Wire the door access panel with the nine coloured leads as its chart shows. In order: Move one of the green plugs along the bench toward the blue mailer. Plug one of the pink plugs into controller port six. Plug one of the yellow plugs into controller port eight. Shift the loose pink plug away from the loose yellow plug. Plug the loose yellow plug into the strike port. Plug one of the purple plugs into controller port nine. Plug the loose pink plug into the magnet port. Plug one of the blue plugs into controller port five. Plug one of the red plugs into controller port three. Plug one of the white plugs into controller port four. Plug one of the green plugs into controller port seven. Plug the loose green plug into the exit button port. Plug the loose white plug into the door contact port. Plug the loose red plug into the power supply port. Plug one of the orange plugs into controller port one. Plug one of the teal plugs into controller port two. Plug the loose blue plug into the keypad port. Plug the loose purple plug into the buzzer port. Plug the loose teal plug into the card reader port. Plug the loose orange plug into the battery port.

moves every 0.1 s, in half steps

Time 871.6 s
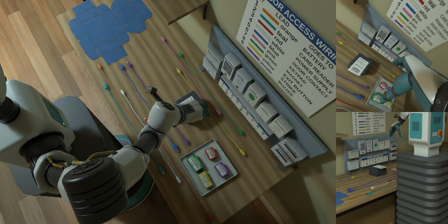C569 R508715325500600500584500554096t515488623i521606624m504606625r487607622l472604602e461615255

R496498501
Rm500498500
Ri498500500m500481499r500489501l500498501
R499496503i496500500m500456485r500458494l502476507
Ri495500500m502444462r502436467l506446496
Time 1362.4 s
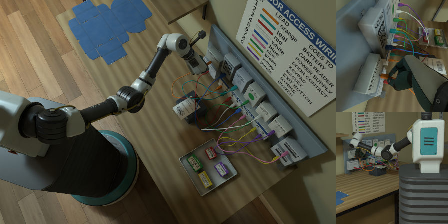C569 R533761407538581545543528414000t513538624i516557625m506544568r490542560l478540554e448740354

Rt503506498i501492497m500500498r500501498l500500498
R507496508t503507498i502491497m500500497r500501497l501501498
R508496510501502497500m500500497
R509496512r500501498l500501498
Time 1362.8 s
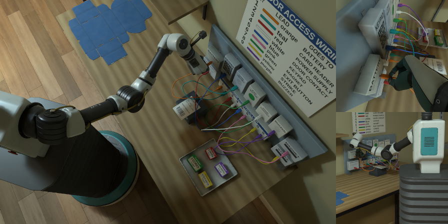C569 R533761407539581544542528413000t512540623i516558625m507544565r490543557l479541552e448739355

R509496513t504505499m500501498
R509496512502500499500r500500499
hold
R509496512
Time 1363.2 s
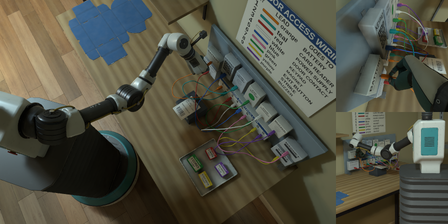C569 R533761407539581544541528413000t511541623i516558625m507545563r490543556l478542551e448738355

hold
hold
R508496514
R506496517
R507496519
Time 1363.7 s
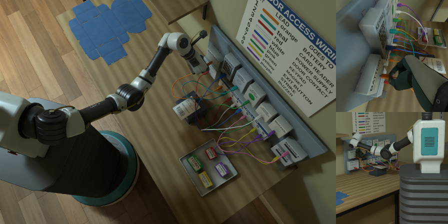C569 R533761407539581544541528413000t511541623i516559626m507545563r490543556l478542551e448738356

R509496518503500497500
hold
hold
Rt507507498i501487496
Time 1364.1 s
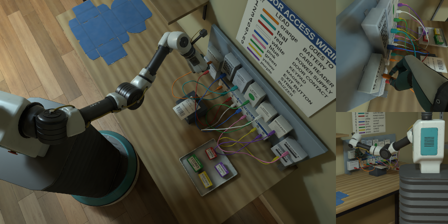C569 R534761408539581544540528413000t507540623i515560626m507545563r490543556l478542551e448737357

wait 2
R504498505t509504499i502490497
R503498501t508502500i501492498m500499501
R499498498500496500500t508501500i501493498m500499502r500500501l501499501
R499498496t508501501i501494499m500499503r500499503l501499502
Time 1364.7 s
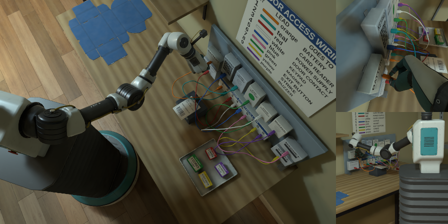C569 R534761408539580545541528413000t508538623i516559626m507544564r490543557l478541551e448738356

R496500495t507501501i501495499m500499504l501499503
R494500496501498497500i501496499m500500504r500499503l500499503
R494500496501496497500t506502500i500497499m500500503r500499503l500499503
R494500496500494500500t504501500m500500503r500499503
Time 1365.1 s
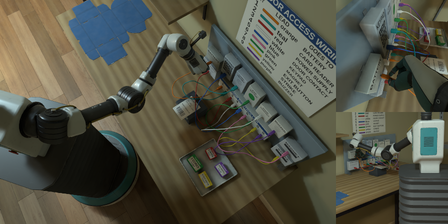C569 R533762407539580546543528414000t511537624i516558626m507544568r490541560l478540555e448740354

R493500494l501500502
R492498497i500498499m500500502r500500502
R495498498500498500500
Rl500500501
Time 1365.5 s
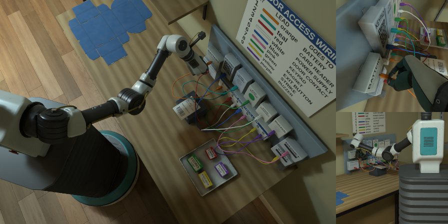C569 R533762407537580546545528415000t514536624i516557625m507544571r490541563l479540557e448742352

R497496497m500500501
hold
hold
hold
R497494499500502500500t499505498i501496499
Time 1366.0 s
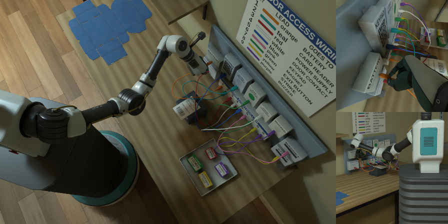C569 R533762407537580546545528415000t514536624i516557625m507544572r490541563l479540557e448742352

R499494498t498510497i501492498m500500497r500500498l500500498
R500494500t499511496i502490497r500500497
R500494500501502497500t503509497m500500497l501501498
R501494502501504497500t504509497i502490496m500500497r500500497l501501498
